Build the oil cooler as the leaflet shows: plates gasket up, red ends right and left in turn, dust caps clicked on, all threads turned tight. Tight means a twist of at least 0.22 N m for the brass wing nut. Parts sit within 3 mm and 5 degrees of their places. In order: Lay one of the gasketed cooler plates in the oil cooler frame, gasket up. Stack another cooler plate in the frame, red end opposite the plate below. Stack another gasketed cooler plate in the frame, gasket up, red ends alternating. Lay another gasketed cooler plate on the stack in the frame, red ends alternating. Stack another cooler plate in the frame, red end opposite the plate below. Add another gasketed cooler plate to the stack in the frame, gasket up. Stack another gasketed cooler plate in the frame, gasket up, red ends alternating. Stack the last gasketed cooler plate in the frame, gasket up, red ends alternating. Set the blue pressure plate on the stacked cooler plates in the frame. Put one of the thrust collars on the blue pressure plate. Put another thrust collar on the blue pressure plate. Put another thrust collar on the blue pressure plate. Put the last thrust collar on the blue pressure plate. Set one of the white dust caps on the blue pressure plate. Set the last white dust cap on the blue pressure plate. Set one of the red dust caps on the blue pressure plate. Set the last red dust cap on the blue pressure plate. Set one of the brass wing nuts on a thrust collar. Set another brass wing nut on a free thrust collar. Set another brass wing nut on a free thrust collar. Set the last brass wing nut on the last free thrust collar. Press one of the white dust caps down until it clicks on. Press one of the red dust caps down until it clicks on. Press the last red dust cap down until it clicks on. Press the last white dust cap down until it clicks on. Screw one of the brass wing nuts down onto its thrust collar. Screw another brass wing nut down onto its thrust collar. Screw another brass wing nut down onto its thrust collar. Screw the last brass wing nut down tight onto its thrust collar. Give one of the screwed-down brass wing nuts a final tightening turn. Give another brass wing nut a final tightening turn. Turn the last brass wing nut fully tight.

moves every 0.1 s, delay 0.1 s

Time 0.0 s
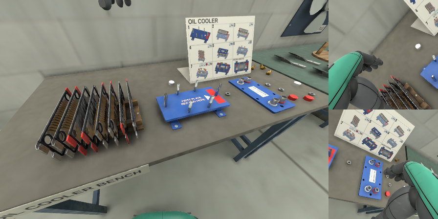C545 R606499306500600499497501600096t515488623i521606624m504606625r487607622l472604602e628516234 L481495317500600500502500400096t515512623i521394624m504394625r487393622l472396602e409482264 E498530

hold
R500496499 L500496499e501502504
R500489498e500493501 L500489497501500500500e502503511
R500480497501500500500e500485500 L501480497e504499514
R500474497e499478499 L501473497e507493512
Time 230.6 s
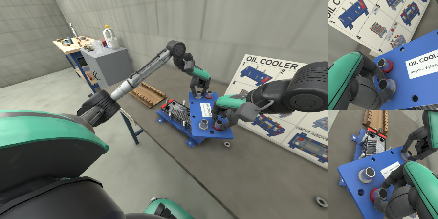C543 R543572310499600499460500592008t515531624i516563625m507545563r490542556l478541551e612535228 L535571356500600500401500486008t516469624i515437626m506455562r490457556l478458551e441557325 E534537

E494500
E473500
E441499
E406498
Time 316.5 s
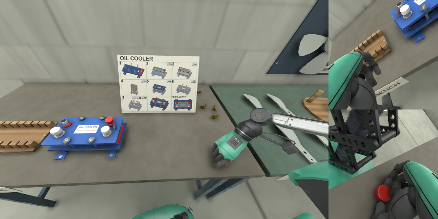C543 R563609296500600500415500447020t516520606i517567607m506543574r490540566l479539559e627526252 L373575259500600500509500400027t516482607i516424608m507457574r490460566l478461560e405578178 E485536

R501501500i500496501
Ri500496501
Ri500496501
Ri500496500
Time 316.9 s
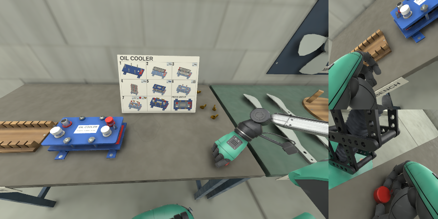C543 R563609295500600500415500447019t516519606i518563607m506543574r490540566l479539559e627526252 L373575259500600500509500400027t516482607i516424608m507457574r490460566l478461560e405578178 E485536

Ri500495500
hold
Rt500501500i500499500
Rt501505499i501498499m500500499r500500499l500500499
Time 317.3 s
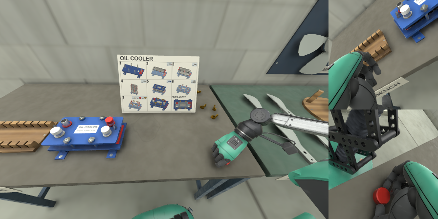C543 R563609295500600500415500447018t516518606i518560607m506543574r490540566l479539559e627526252 L373575259500600500509500400027t516482607i516424608m507457574r490460566l478461560e405578178 E485536

Rt501509498i501495497m501500497r500500497l501500497
Rt501509498i501493497
Rt500506498m500500497r500500497
Rm500500497r500500497l501501498
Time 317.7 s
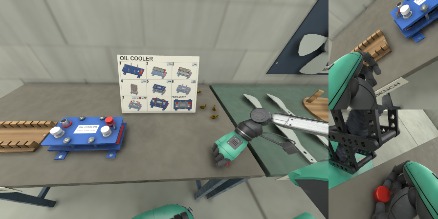C543 R564609296500600500415500447014t517523607i518562608m507543571r490540563l479539557e627526251 L372575259500600500509500400027t516482607i516424608m507457574r490460566l478461560e405578178 E485536

Rm500500497l501500498
Rm500500497r500500497l500500498
Rm500500497r500501497l500500498
hold
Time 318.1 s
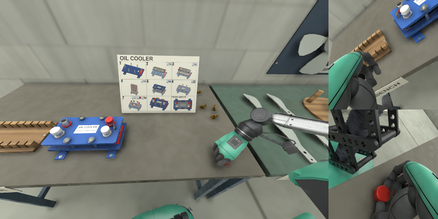C543 R564609296500600500415500447014t517523607i518562608m507543568r490540561l479539555e627526251 L372575259500600500509500400027t516482607i516424608m507457574r490460566l478461560e405578178 E485536

Rm500500497r500501497l500501498
R500497499
R496492500
R475481505500503500500t499502498m500501498r500501499l500501499
